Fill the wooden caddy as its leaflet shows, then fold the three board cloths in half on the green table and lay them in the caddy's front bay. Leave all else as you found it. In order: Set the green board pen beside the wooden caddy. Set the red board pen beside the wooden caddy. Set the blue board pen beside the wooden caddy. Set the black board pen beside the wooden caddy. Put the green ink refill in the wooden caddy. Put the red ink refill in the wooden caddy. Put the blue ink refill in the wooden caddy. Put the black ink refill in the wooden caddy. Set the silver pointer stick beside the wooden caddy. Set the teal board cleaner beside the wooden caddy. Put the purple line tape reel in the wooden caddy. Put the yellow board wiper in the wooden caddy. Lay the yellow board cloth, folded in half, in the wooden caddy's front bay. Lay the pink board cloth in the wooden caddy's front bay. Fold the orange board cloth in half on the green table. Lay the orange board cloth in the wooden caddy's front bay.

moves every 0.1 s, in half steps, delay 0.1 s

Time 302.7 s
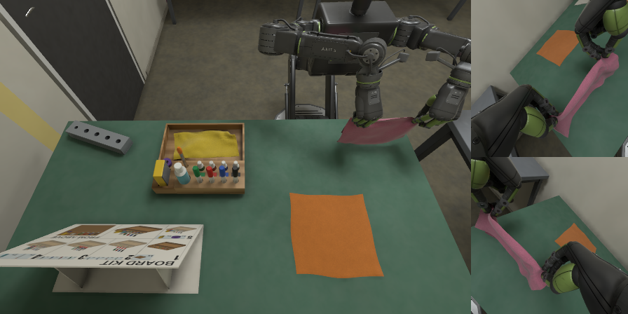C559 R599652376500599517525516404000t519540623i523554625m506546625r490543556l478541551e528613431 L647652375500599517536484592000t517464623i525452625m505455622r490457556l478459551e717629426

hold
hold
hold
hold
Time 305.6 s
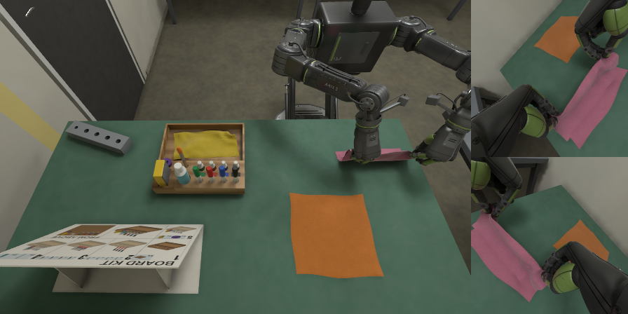C559 R599669353500597525525524406000t519540623i523554625m506546625r490543556l478541551e541624420 L646670351500597525536477590000t517464623i525452625m505455622r490457556l478459551e704637417

R498534472 L498534472
R500536476 L498536476500500500500
R500536480 L500534480
R499528487498500499500 L501526486
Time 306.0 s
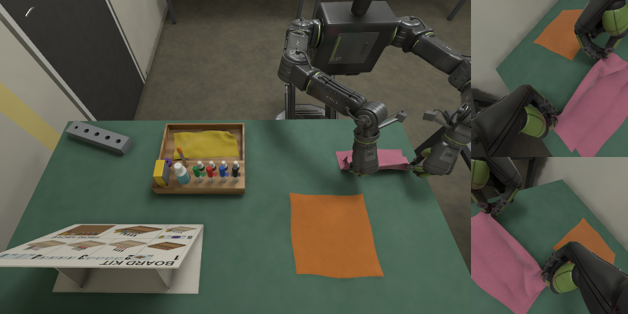C559 R599678346500597526524525406000t519540623i523554625m506546625r490543556l478541551e546629417 L646678345500597526536476590000t517464623i525452625m505455622r490457556l478459551e699640415

R498516493 L501516491
R500504497
L499500502
hold
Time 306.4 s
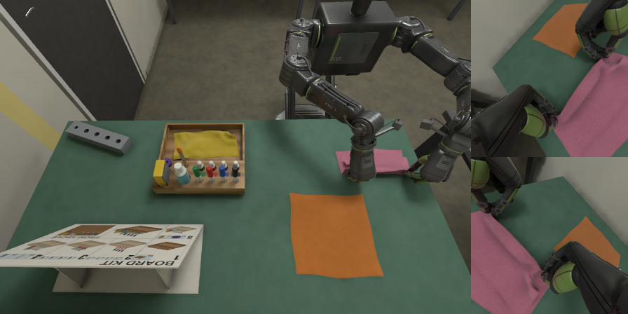C559 R599682343500597526525525406000t519540623i523554625m506546625r490543556l478541551e547632416 L646683342500597526536476590000t517464623i525452625m505455622r490457556l478459551e697643414

hold
R500492507 L500492507
R499482512 L499482512
R500468517 L501468518498500499500
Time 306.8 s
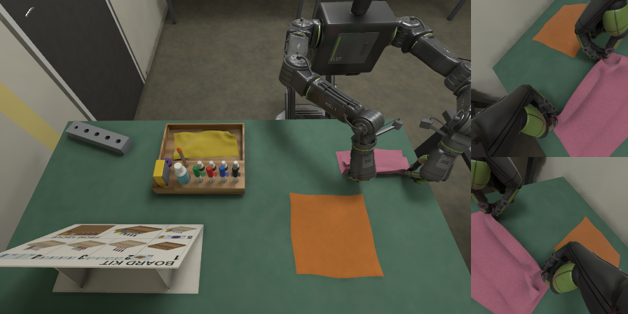C559 R599681344500597526525525406000t519540623i523554625m506546625r490543556l478541551e547632416 L646682343500597526536476590000t517464623i525452625m505455622r490457556l478459551e697642415

R500456524497500500500 L501456526496500499500
R500448534496500499500 L501446533
R501442540496500499500e474464518 L501442540497500500500
R501442543497500500500e477460521 L501440543497500500500
